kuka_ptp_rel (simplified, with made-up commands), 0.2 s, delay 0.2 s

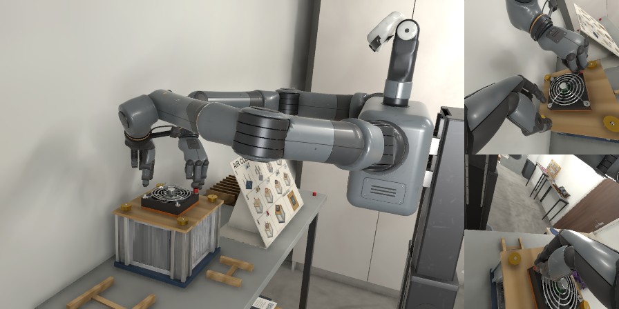R joints 85 25 -68 67 122 -82 -76, 548 79 234, 2 1 -100, -66 75 0, 0, tips 16 42 122, 24 50 125, 6 45 121, -14 43 57. L joints 81 73 -75 90 119 -56 -34, 636 218 284, 0 0 -100, -47 88 0, 19, tips 17 -21 124, 26 -71 126, 6 -44 75, -13 -41 66. Torso joints 746. Base. Camera 61 1182 697, 32 -90 -29, -94 -35 6

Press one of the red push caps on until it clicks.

R: PTP_REL {A1 0.66, A2 1.51, A3 0.86, A4 2.24, A5 0.36, A6 -0.45, A7 1.54}
L: PTP_REL {A1 0.16, A2 0.76, A3 -0.05, A4 1.31, A5 -0.23, A6 0.35, A7 0.63}
L: GRIP(19.6)
SET_base({forward -0.1, left 0.0, turn_left 0.05})
